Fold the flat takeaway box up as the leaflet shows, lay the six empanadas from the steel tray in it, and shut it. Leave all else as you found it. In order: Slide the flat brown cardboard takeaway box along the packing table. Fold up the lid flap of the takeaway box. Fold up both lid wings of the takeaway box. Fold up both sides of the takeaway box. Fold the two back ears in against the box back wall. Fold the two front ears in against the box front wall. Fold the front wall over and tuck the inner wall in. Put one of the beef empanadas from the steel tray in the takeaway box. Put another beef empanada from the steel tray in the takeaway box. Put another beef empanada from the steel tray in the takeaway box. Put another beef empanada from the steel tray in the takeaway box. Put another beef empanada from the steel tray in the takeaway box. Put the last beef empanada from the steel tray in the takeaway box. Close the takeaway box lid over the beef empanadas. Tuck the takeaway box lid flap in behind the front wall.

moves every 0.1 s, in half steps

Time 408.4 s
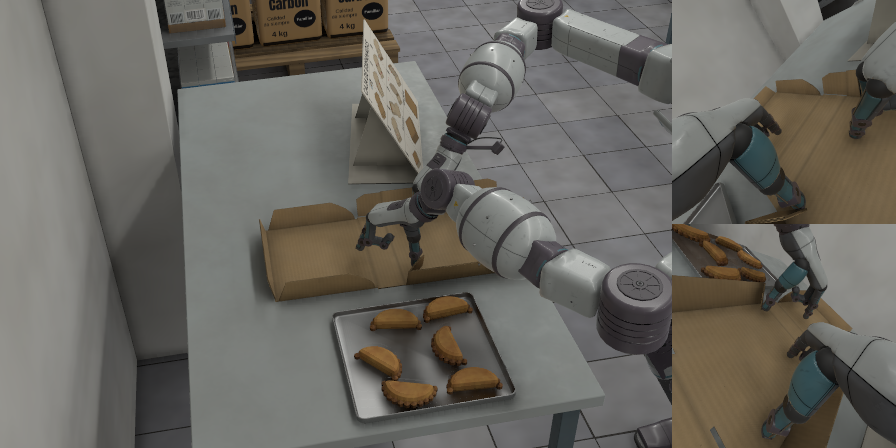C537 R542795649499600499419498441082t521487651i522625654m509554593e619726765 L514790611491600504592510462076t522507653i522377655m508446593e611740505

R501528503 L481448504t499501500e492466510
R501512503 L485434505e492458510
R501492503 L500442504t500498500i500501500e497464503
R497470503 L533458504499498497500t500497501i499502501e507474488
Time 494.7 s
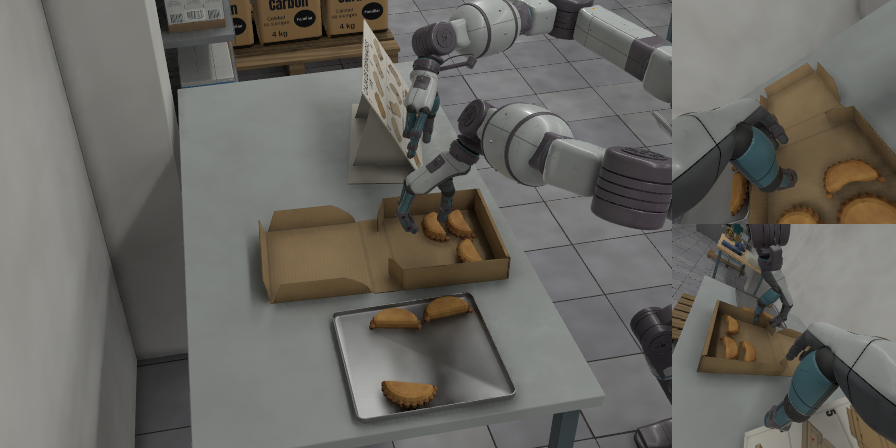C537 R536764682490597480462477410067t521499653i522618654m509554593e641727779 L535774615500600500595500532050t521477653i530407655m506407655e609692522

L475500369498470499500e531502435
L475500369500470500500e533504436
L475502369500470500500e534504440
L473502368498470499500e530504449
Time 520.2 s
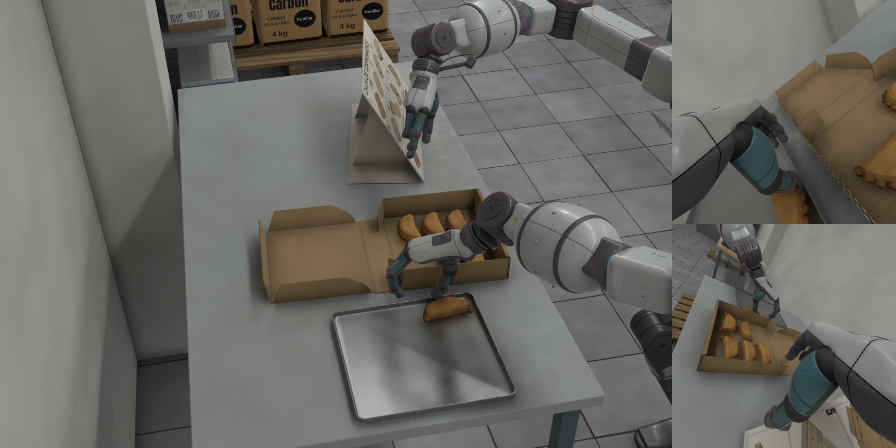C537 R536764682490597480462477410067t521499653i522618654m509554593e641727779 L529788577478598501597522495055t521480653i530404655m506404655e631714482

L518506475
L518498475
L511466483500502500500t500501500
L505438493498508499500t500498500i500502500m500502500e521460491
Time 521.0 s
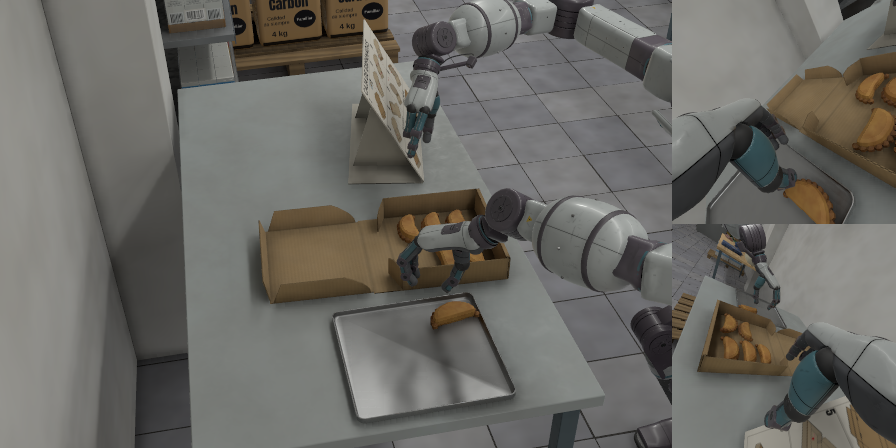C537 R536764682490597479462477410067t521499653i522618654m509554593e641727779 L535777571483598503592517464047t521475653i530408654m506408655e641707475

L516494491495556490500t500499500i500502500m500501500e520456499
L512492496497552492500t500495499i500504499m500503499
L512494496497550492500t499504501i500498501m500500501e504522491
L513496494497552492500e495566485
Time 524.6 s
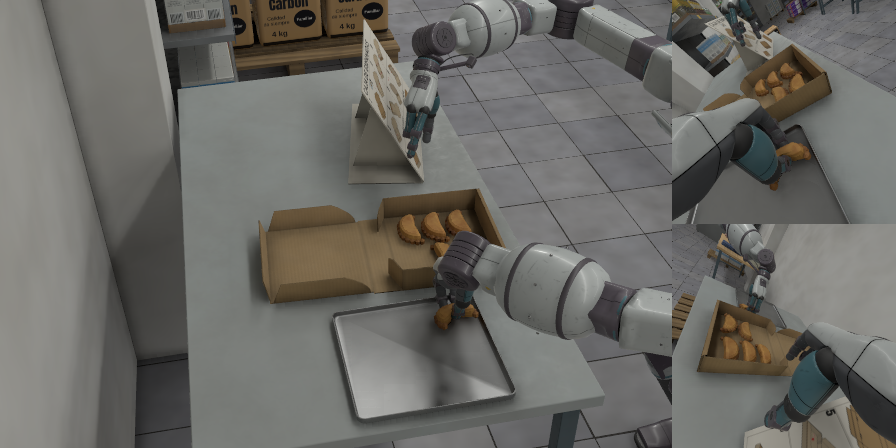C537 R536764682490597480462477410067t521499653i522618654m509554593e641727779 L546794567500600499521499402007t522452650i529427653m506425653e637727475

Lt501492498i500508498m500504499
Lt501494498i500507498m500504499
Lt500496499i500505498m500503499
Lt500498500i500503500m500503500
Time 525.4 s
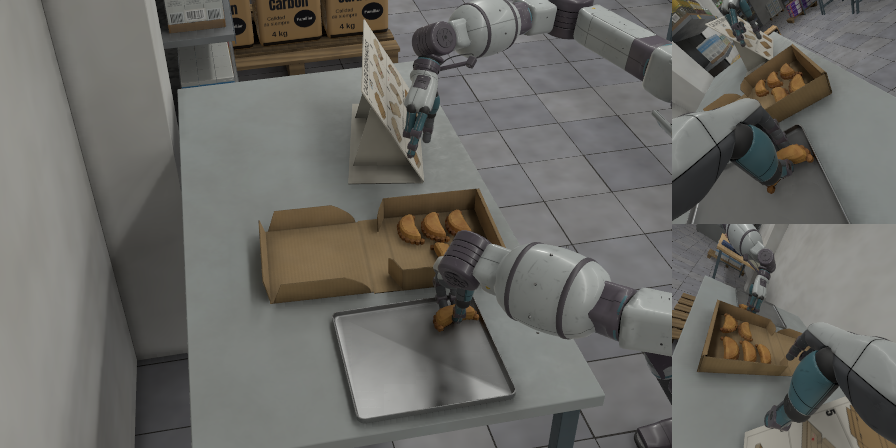C537 R536764682490597480462477410067t521499653i522618654m509554593e641727779 L546794567500600499521499402016t522461653i529425655m506424655e637726475

Lt500498500m500502500
Li500501500
hold
hold
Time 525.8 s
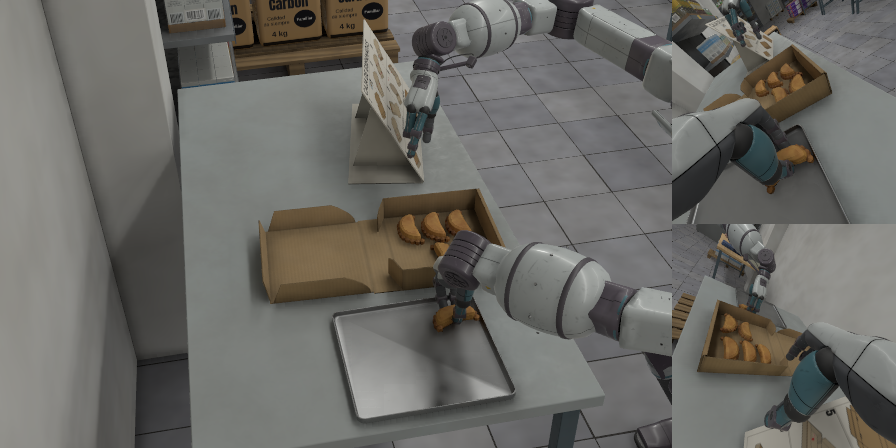C537 R536764682490597480462477410067t521499653i522618654m509554593e641727779 L546794567500600499521499402018t521462654i529424655m505424655e637726475

L496480499t500497499
L492456499e502476501
L494426500e501460503
L497408503500496500500e504456501
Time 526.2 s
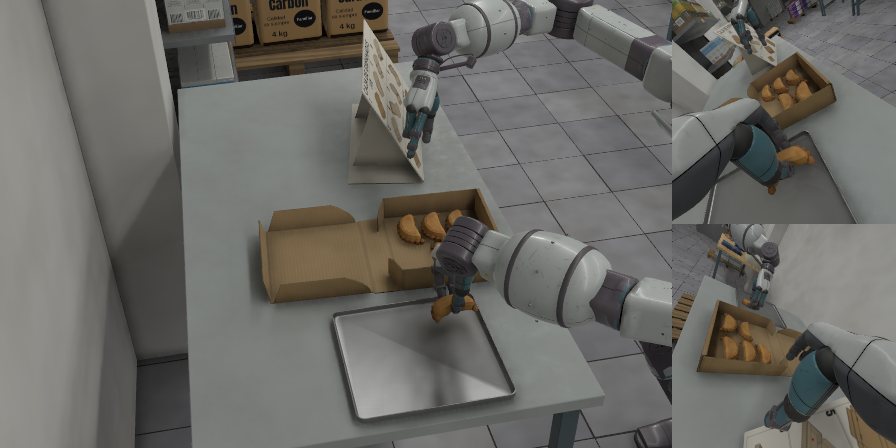C537 R536764682490597480462477410067t521499653i522618654m509554593e641727779 L545783567500600500522500402020t521463653i529424655m505424655e637722475

L495416513500486500500e500458504
L492438527500476500500
L486468542500460500500
L482488553500448500500
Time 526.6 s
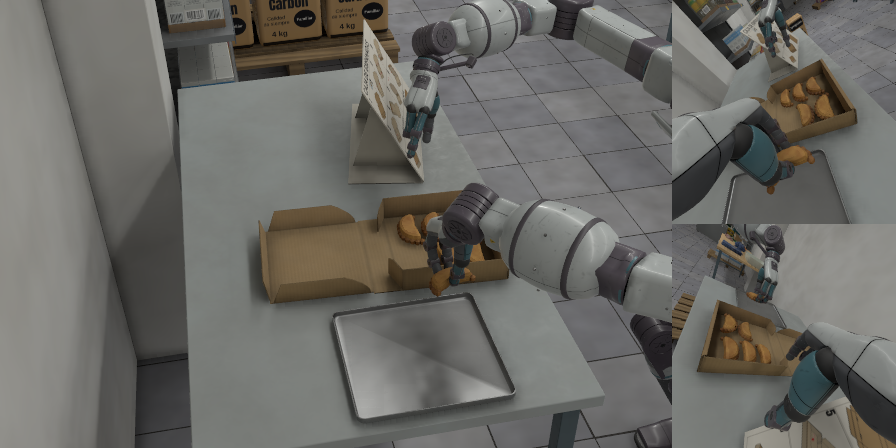C537 R536764682490597480462477410067t521499653i522618654m509554593e641728779 L543772573501600500543499410020t521463653i529424655m505424655e637714476

L482502559499442502500e489440524
L481502561499440502500e483430534
L481502561499440502500e477430543
L481506561499442502500
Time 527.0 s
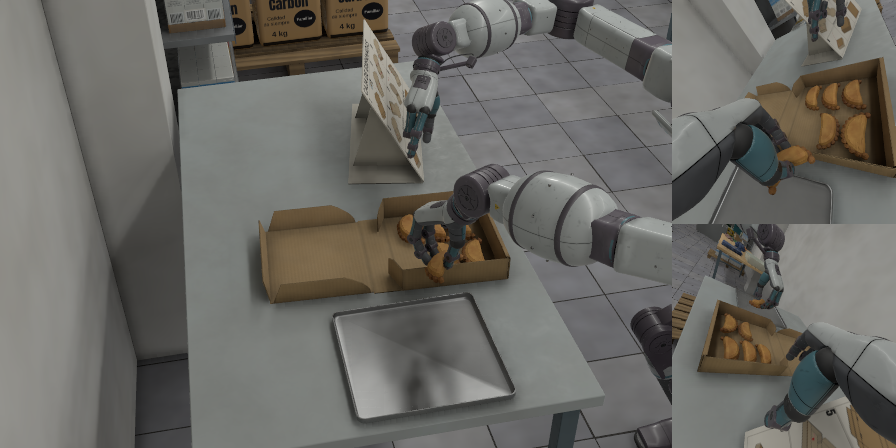C537 R536764682490597480462477410067t521499653i522618654m509554593e641727779 L539773586502600500577498436020t521463653i529424655m505424655e633701483

L479504561499442504500e464468549
L481504561499440504500e455484556
L479504561500438504500e450478569
L478502562499440504500e448470581
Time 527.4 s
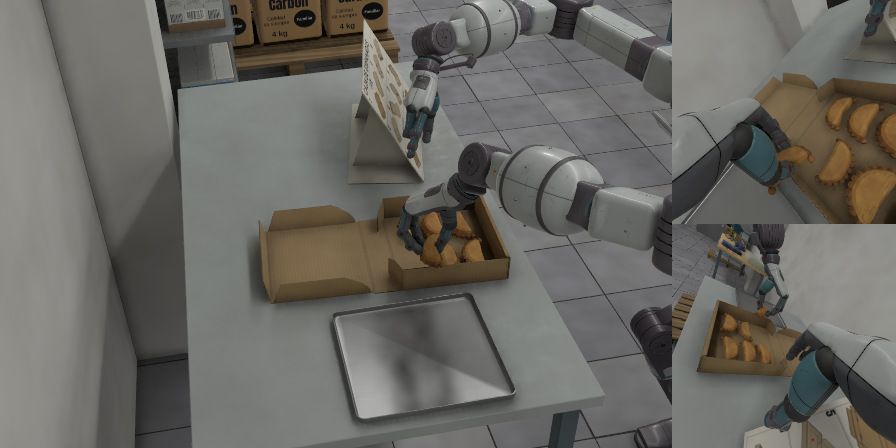C537 R536763682490597480462477410067t521499653i522618654m509554593e641727779 L534773598501600501597500474020t521463653i529424655m505424655e624695495

L480502563499442502500e448472587
L482504559499444502500e449480590
L486504544497456501500e461484575
L491504529497472501500
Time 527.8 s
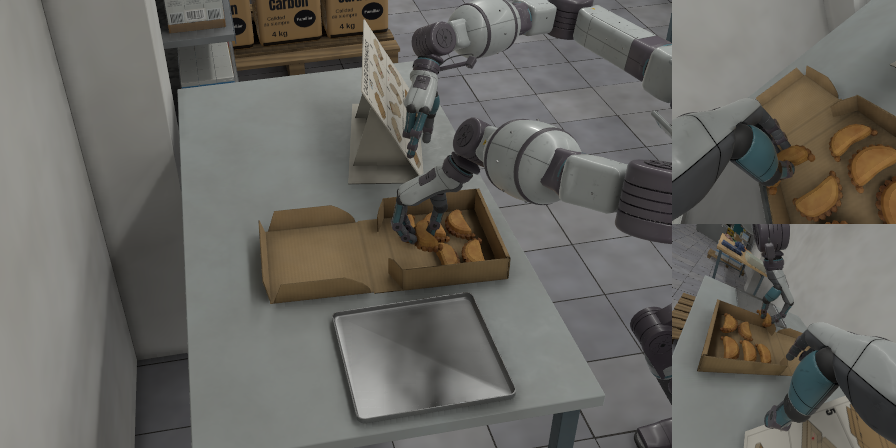C537 R536764682490597480462477410067t521499653i522618654m509554593e641727779 L531774609501600501600499509020t521463653i529424655m505424655e615691512

L497500514497486501500
L499500504
hold
hold
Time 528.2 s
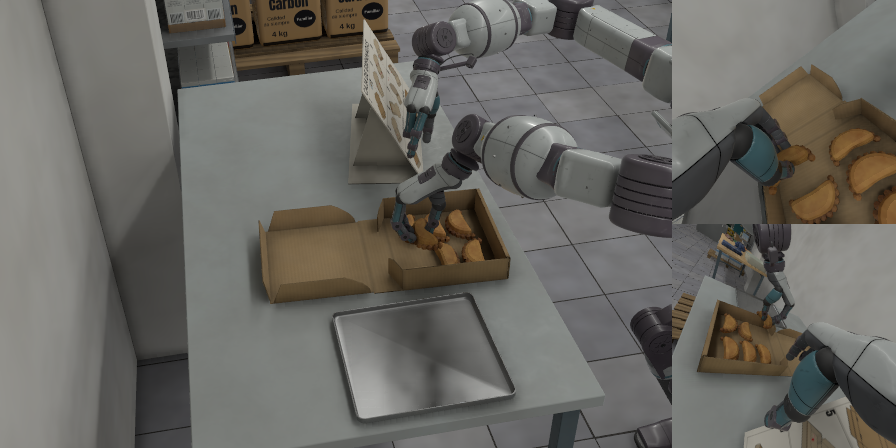C537 R536763682490597480462477410067t521499653i522618654m509554593e641727779 L530774610500600500599500513020t521463653i529424655m505424655e613690516

hold
hold
hold
hold
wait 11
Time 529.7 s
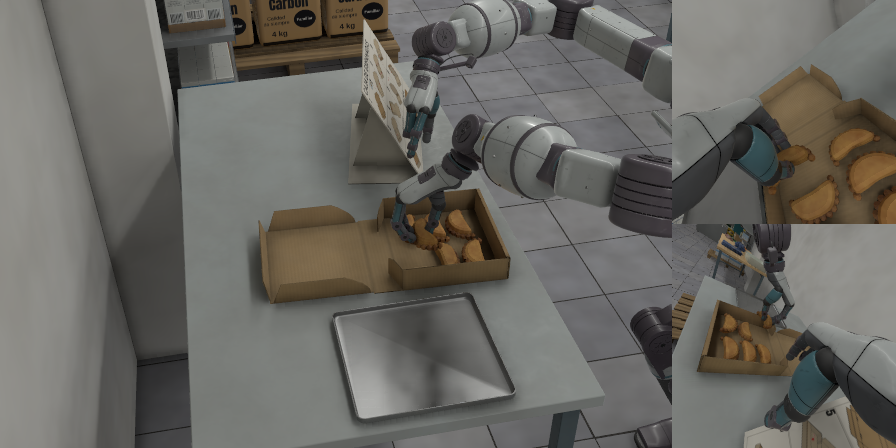C537 R536764682490597480462477410067t521499653i522618654m509554593e641727779 L530774610500600500599500512020t521463653i529424655m505424655e613690516

Le495524492
L501500503e491552479
Le487570478
Le489572479
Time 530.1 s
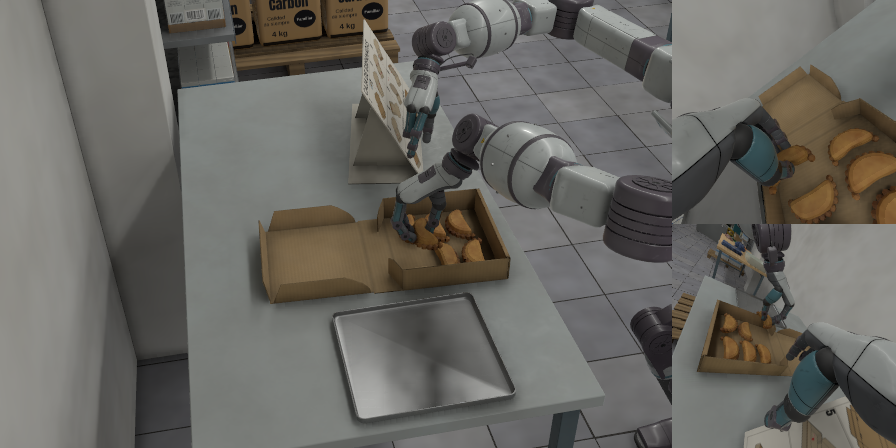C537 R536764682490597480462477410067t521499653i522618654m509554593e641727779 L531774610500600500599500512020t521463653i529424655m505424655e611699513

Le490572481
Re502498501 L500498500e490570486
L500500500e490572492
Le491572495
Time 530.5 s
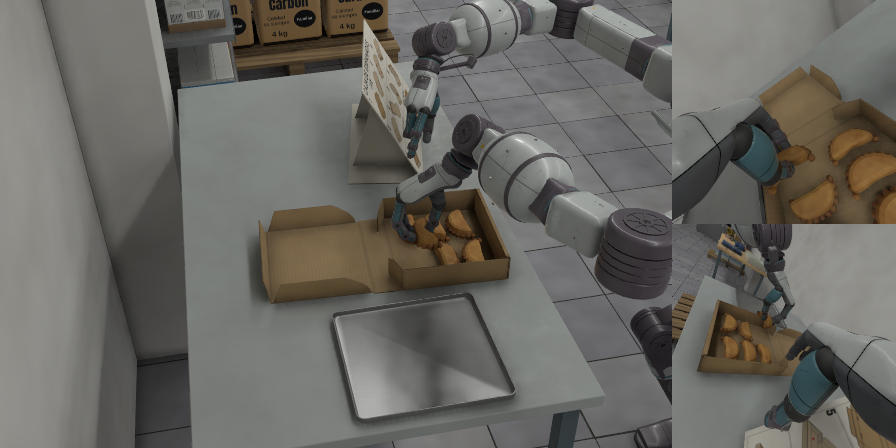C537 R536764682490597480462477410067t521499653i522618654m509554593e641727779 L531774610500600500599500513020t521463653i529424655m505424655e609714510

Le493572497
Le494570500
Le495568502
Le497550503
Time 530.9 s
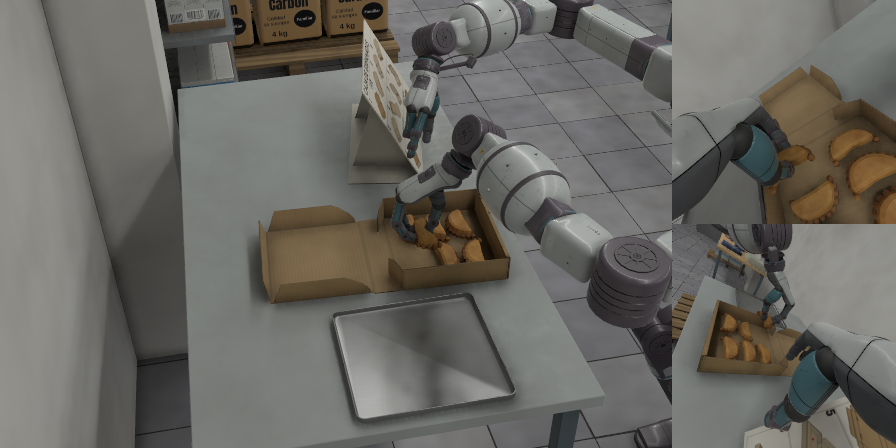C537 R536764682490597480462477410067t521499653i522618654m509554593e641727779 L530774610500600500599500513020t521463653i529424655m505424655e608728509

hold
hold
hold
hold
hold
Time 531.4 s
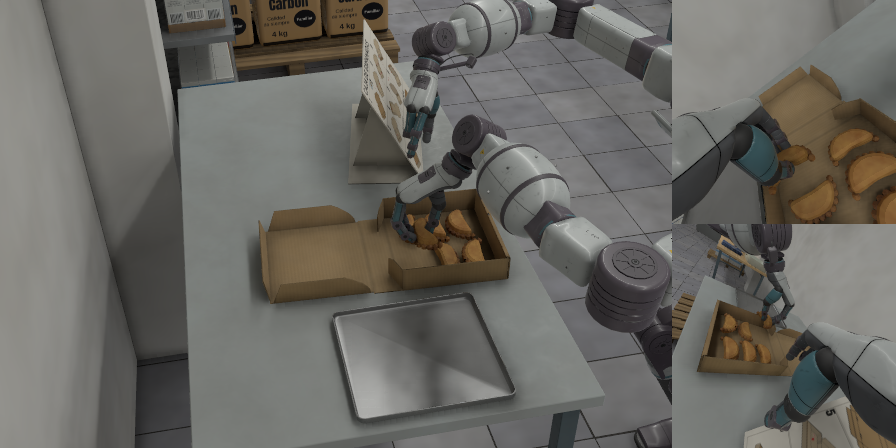C537 R536764682490597480462477410067t521499653i522618654m509554593e641727779 L531774610500600500599500513020t521463653i529424655m505424655e608731510

hold
Re500488500 Le501500498
hold
Re502480501 Le500498500
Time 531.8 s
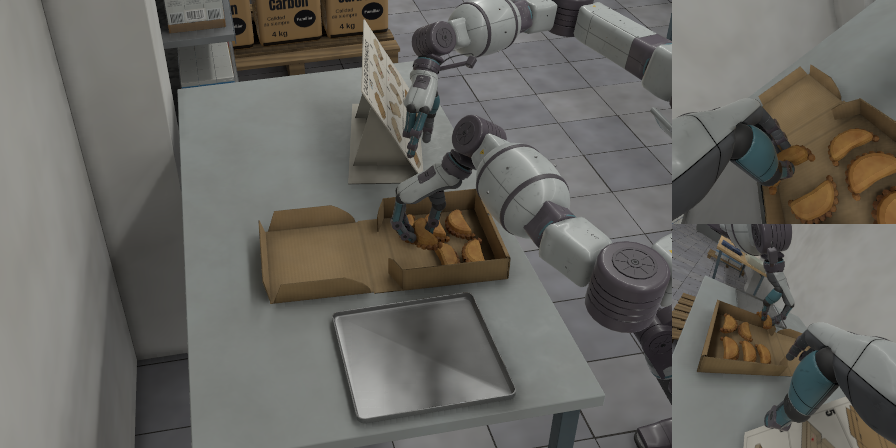C537 R536763682490597479462477410067t521499653i522618654m509554593e641725779 L531774610500600500599500513020t521463653i529424655m505424655e608731510

Re503478499
hold
Re501480498 Le501498498
hold
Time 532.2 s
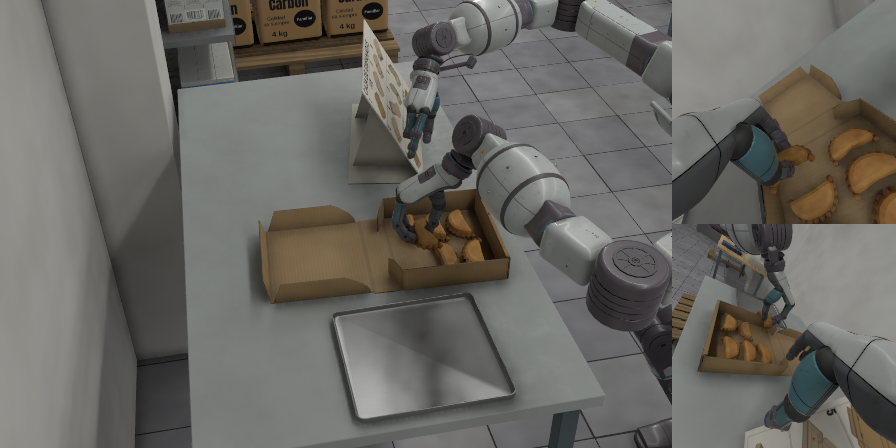C537 R536764682490597480462477410067t521499653i522618654m509554593e642721779 L531774610500600500599500513020t521463653i529424655m505424655e608731510

Re503478499 Le501500498
Re503478499
Re503478499
Re503480499
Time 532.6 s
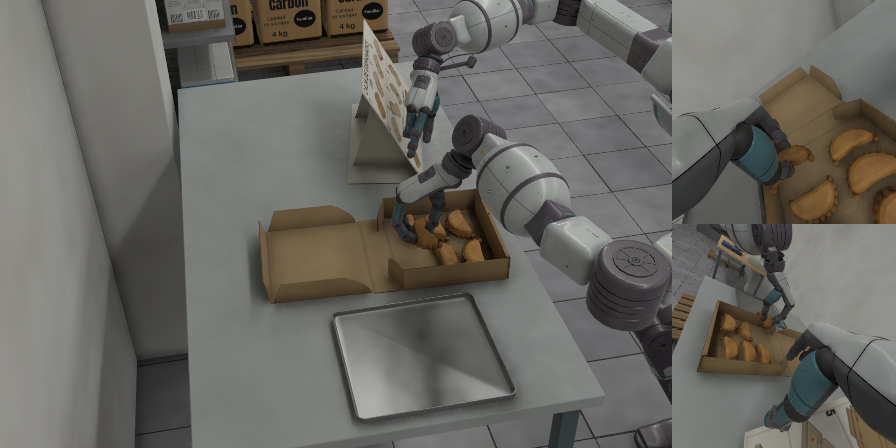C537 R536764682490597479462477410067t521499653i522618654m509554593e642717779 L531774610500600500599500513020t521463653i529424655m505424655e608731510

Re501474496
Re501476496
hold
hold
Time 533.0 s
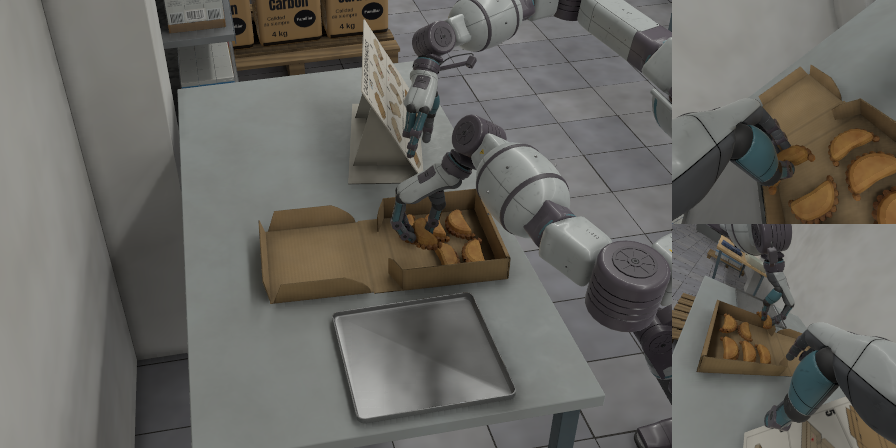C537 R536763682490597479462477410067t521499653i522618654m509554593e642713778 L530774610500600500599500513020t521463653i529424655m505424655e608731510

hold
hold
hold
hold
Rt500495500i501507498m499502506
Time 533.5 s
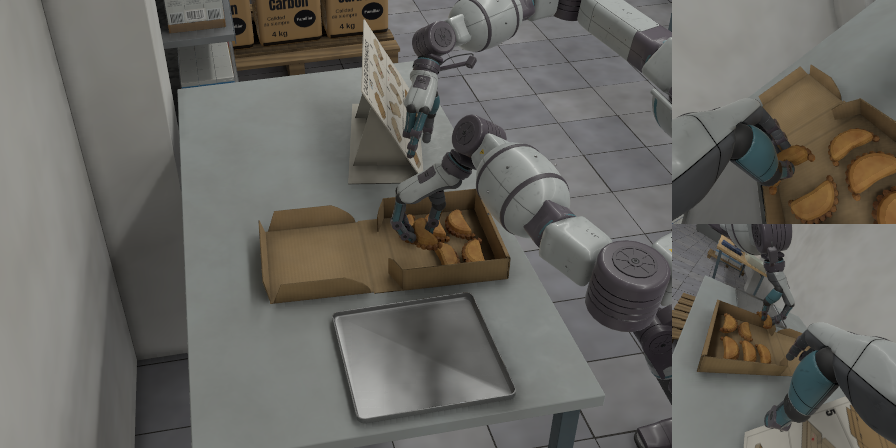C537 R536764682490597480462477410067t521499653i522618654m509554593e642713778 L530774610500600500599500513020t521463653i529424655m505424655e608731510

Rt500482496i503521491m498516528
Rt500467487i506534483m497557546
Rt502468483i507531481m498588535
Rt500476482i505518487m499581511
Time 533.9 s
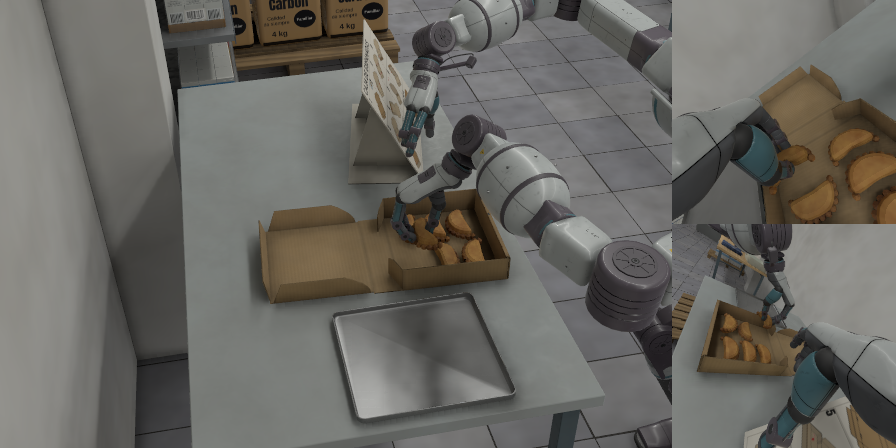C537 R536764682490597480462477410119t522468643i527650639m505606641e642713778 L531774610500600500599500513020t521463653i529424655m505424655e608731510

Rt499488488i503510491
Ri501505496m500522493
Rt500498497m500511495
hold
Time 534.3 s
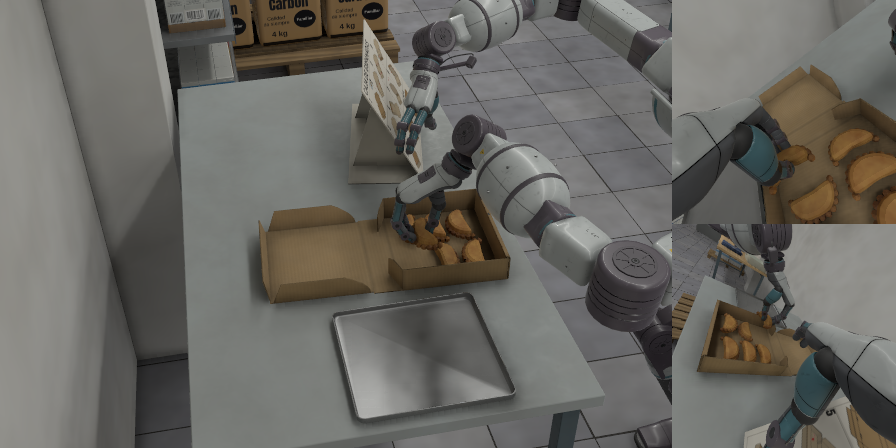C537 R536764682490597479462477410119t521456631i530659631m505658634e642713778 L531774610500600500599500513020t521463653i529424655m505424655e608731510

hold
L500530500
L500562500
L500576500
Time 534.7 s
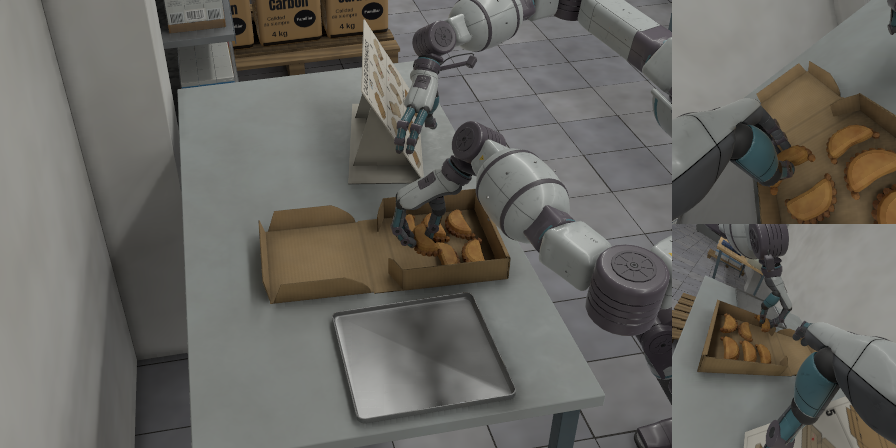C537 R536763682490597479462477410119t521456630i530659631m505660632e642713778 L531780610500600500599500513019t521463653i529424655m505424655e608735510

L500566500502500501500
L502552501e504526495
L500538500m500502499
L500524500t500497499i500501499m500501499
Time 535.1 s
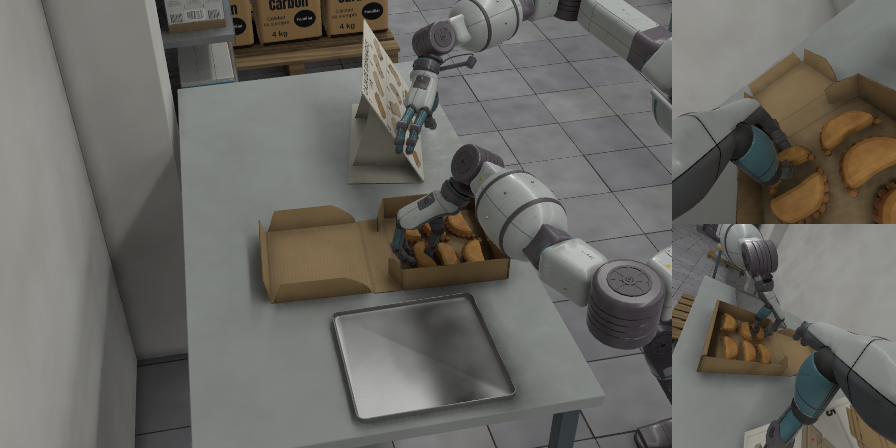C537 R536764682490597480462477410119t521456630i530659631m505660632e642713778 L530792610500600500599500513019t521463653i529424655m505424655e609741509

L498518499t500498500i500500499m500499499
L496510499t500502500i500495500m500495500
L496504500t500499500i500498500m500498500
L496502500t500501500i500495500m501495500
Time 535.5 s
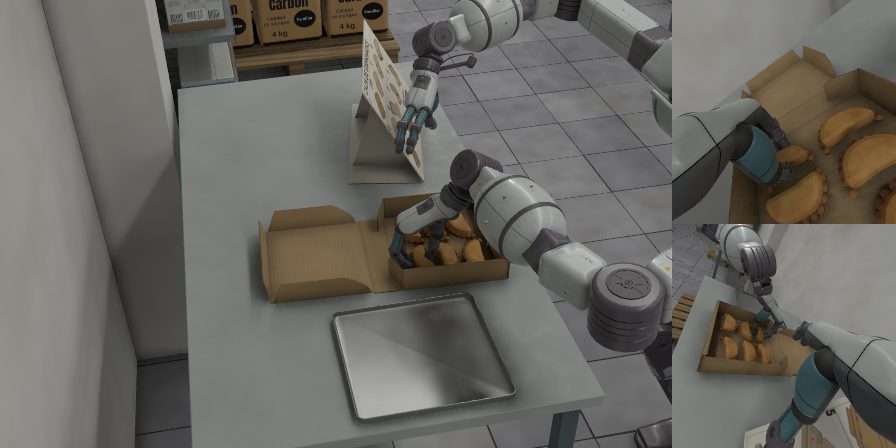C537 R536763682490597480462477410119t521456630i530659631m505660632e642713778 L530794610500600500599500513026t521466654i530420655m505420655e609742509

L496500500t500498499i500498499m501498499
L496492499t500502499i500495499m501495499
L496480499t500500499i500499500m500498500
L496454499t500504500i500497501m500495500e497472501
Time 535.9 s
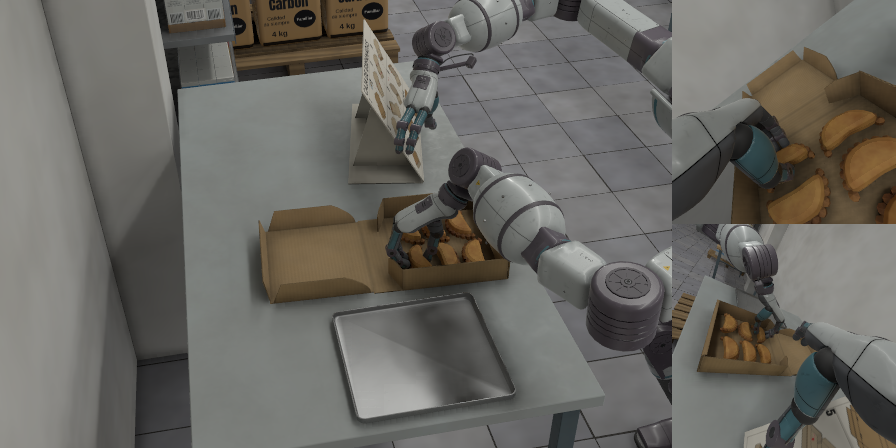C537 R536764682490597480462477410119t521456630i530659631m505660632e642713778 L529792610500600501599500513031t521467653i530416654m506416654e608741509

R500500500 L496432499500502500500m499498500e497460501
R498500495 L494416498497506501500t500505500i500496500m500496500e498452499
R493502485500496500500 L489418494496510505500m500498500e502456494
R484504464503492499500e463496479 L473444486491524512500e508468486
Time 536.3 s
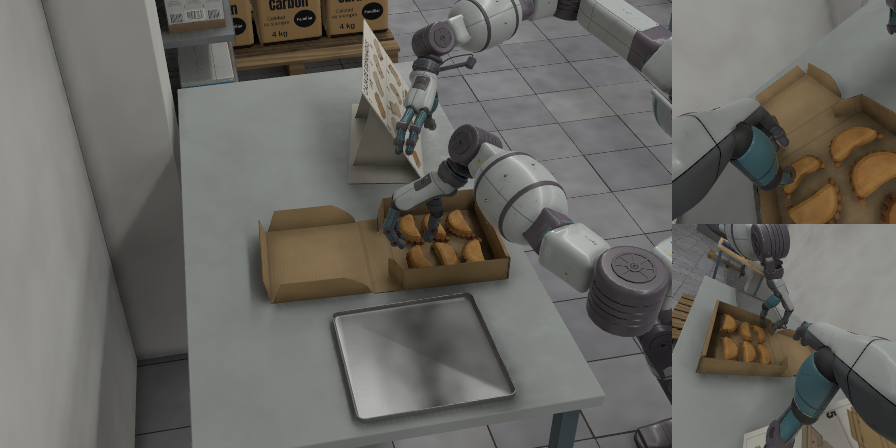C537 R535764681491597479463477410119t521456630i530659631m505660632e641712777 L528777610498600499600502509039t521471653i530413655m506412654e608733509

R472506444503488499500e440502466 L456474475485538518500
R467512430503484499500e428506458 L446498467481546521500
R464510426503484499500e427512455 L443502463481548523500
R468508428503484499500e427512451 L445504464482550525500
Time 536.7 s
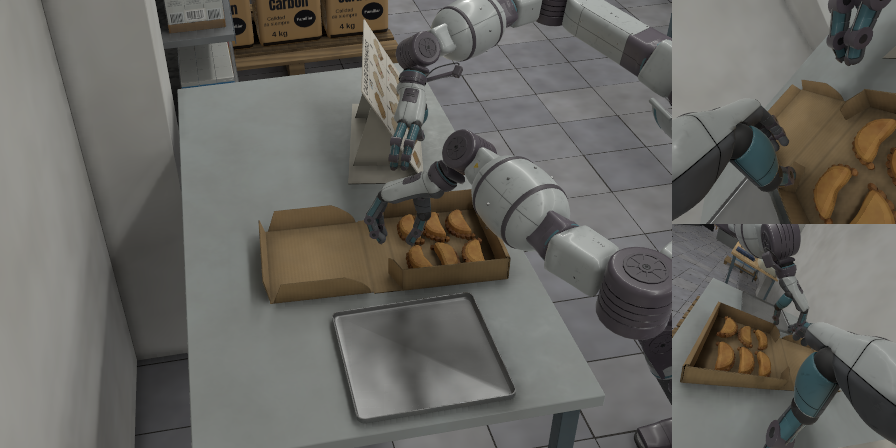C537 R529765668494598481472480406119t521456630i530659631m505660632e627713769 L517773603483598489596515478040t521472653i530412655m506412654e611730504

R468508428502484501500e432504448 L446502467482550525500
R468508428502484501500e432494442 L447506465482550525500
R466508425502484501500e435488439 L443504463482550525500
R466510427504484500500 L444506462483550523500
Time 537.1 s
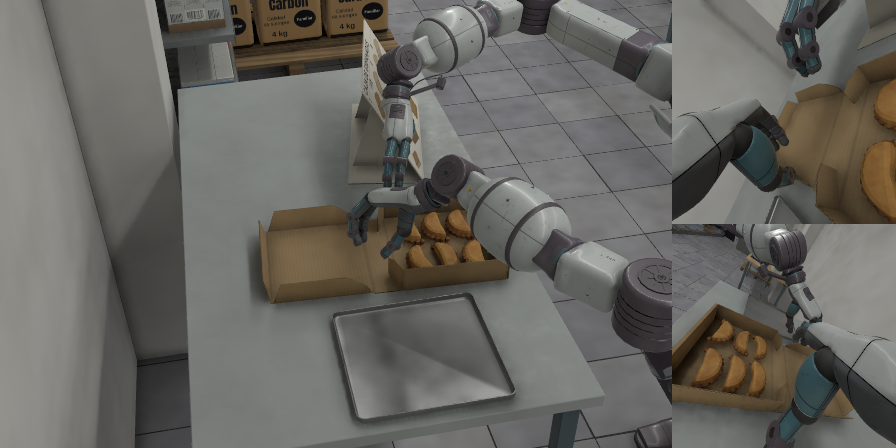C537 R522767653497598482484481403119t521456630i530659631m505660632e612713757 L505773596461591485578524443040t521472653i530412655m506412654e616731497

R466510427504484500500 L444506462483550523500
R466510427502486501500 L444506462483552523500e516486480
R467508430502486501500 L446508462483550523500e507464492
R472506440502486501500 L453502465486542520500e503460499
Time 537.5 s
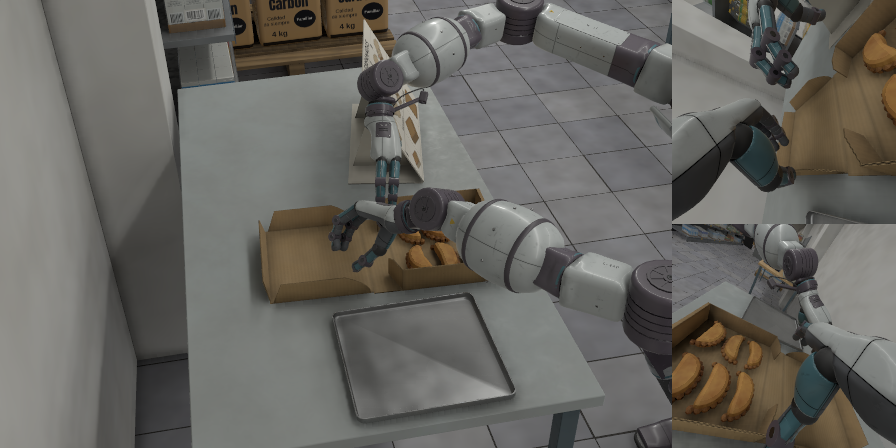C537 R515769638499599484495484401119t521456630i530659631m505660632e599713742 L493774589443581491548525416040t521472653i530412655m506412654e618727494

R477504448502488501500 L461500472489534517500
R480506456502492501500 L464502476490530515500
R480510458502492501500 L462508477490530515500e491568507
R478520457502492501500 L455514477488528515500e487600517
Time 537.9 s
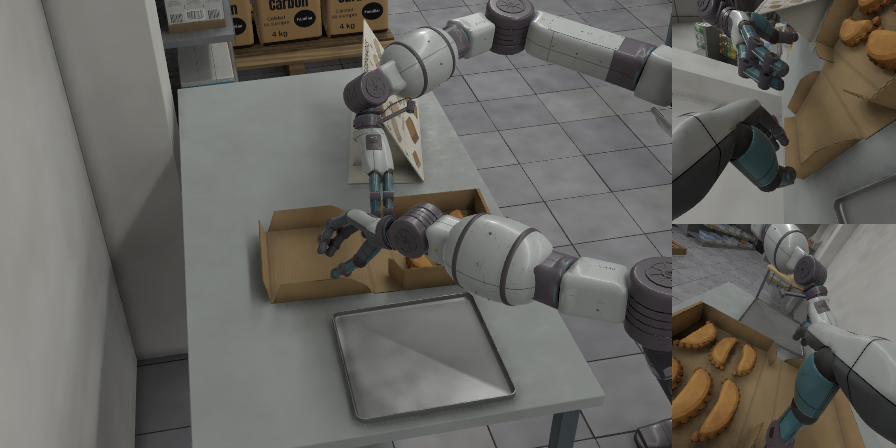C537 R511770628500599485502485401119t521456630i530659631m505660632e592714731 L484773584432573499524521405040t521472653i530412655m506412654e618730495

R480532458503492499500 L453526478489524511500e483592528
R482540469 L452532486495514507500e480562535
R489542483 L462532494499506504500e482538532
R496532494 L474526501e486522525
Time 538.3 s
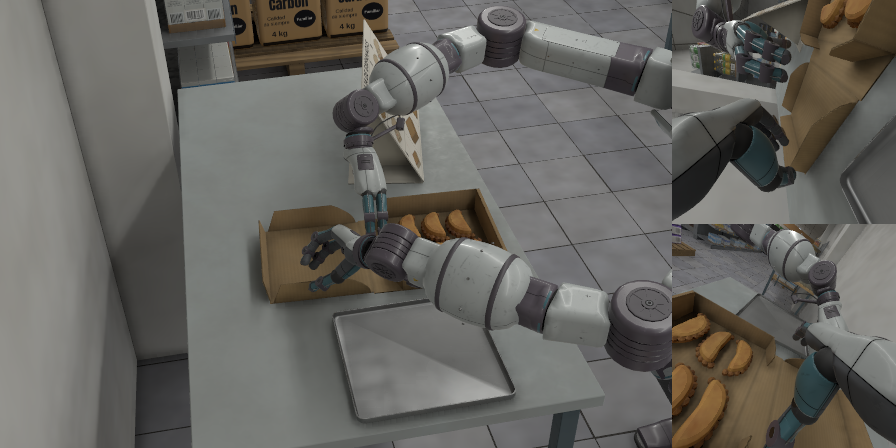C537 R507778621502599487506487401119t521456630i530659631m505660632e587717723 L475780581429570505512519402040t521472653i530412655m506412654e614745501

R499520497 L485514499
hold
hold
hold
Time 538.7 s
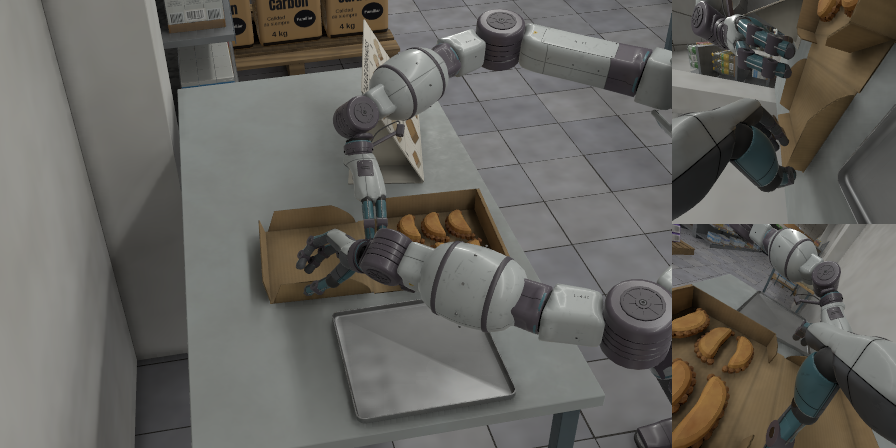C537 R507781621501599486506486401119t521456630i530659631m505660632e587719723 L473781581429570504512518402040t521472653i530412655m506412654e613746503

hold
R500524500 L498520506
R500546500e498520499 L499538508497500501500
R500562500498498499500e498526499 L498552510
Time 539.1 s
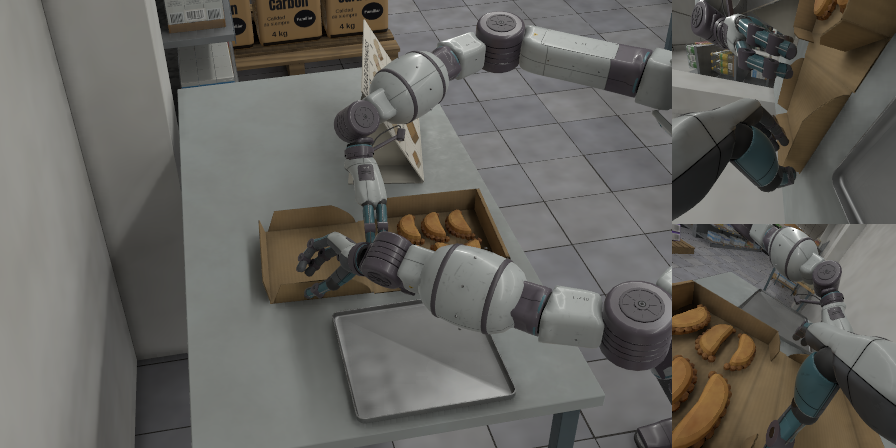C537 R507785621501599487506486401119t521456630i530659631m505660632e586721723 L473785582428570504512518402040t521472653i530412655m506412654e613748504

R500556500e498524499 L497544507t500498500i500502500m500501500
R504540500 L498534506t500499500i500501500m499500500
R504518500 L499514502t501495500i500503500m500501500
R506506500 Lt500499500i500501500
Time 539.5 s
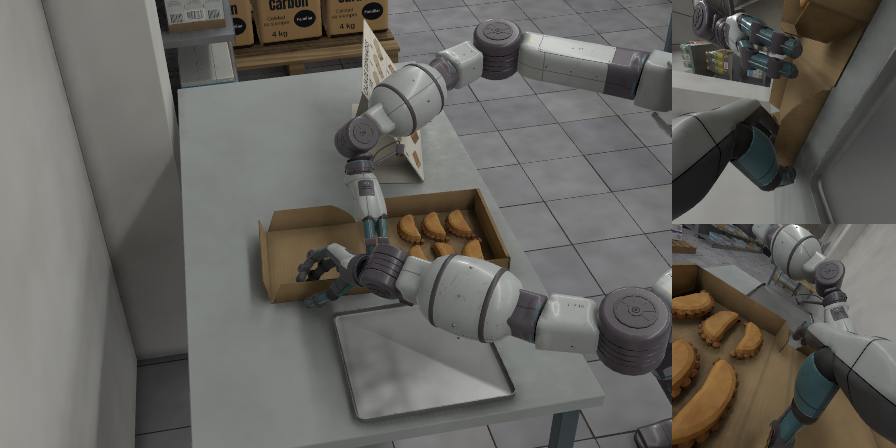C537 R507794620502599486507486401119t521456630i530659631m505660632e586725723 L472792583428569503512517402038t521470653i530413655m506412654e612752505

R506502500 L502500501t500497500i500504500m500504500
R504502500 Lt500497500i500505500m500507500
R504502501 Lt500495500i500506500m500510500
R504502501 Lt500493500i500508500m500511500
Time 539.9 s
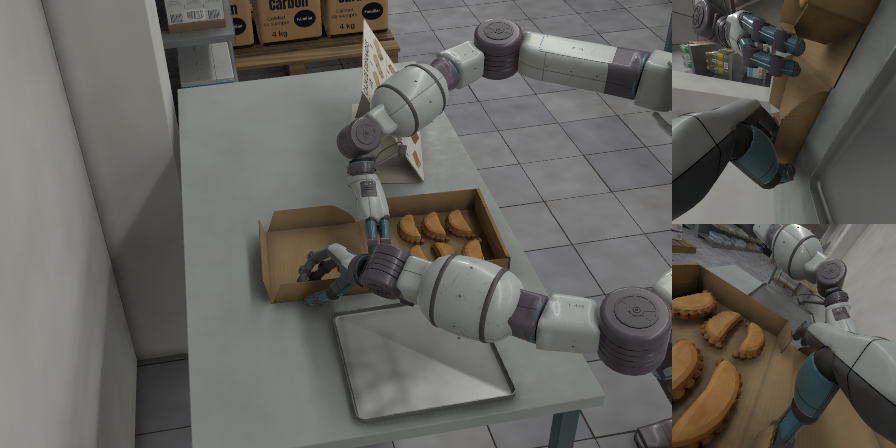C537 R508794621501599486507486401119t521456630i530659631m505660632e586725723 L472792583428569503512517402027t522466653i529419655m506419654e613752505

R506502500 Lt500497500i500505500m500505500
R515502501 Lt500497500i500505500m500505500
R522502504 Lt500497500i500505500m500505500
R526502506 Li500505500
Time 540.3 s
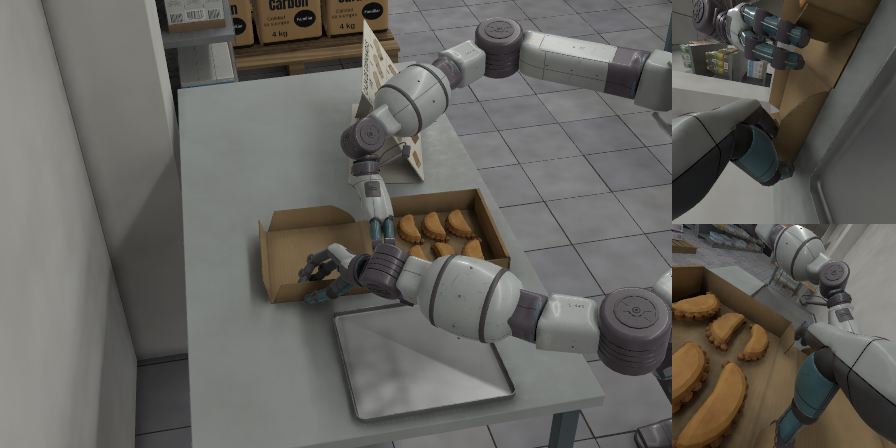C537 R511795621501599486507486401119t521456630i530659631m505660632e587725726 L472792583428569503512517402015t522462653i529426655m506427655e613752505

R526504504 Lt500496500i500506500m500499500
R518510503e510494514 Lt500496500i500506500
R510518502500500500500 L500498500t500496500i500506500
R506518500 L504482501498500499500t500496500i500501499
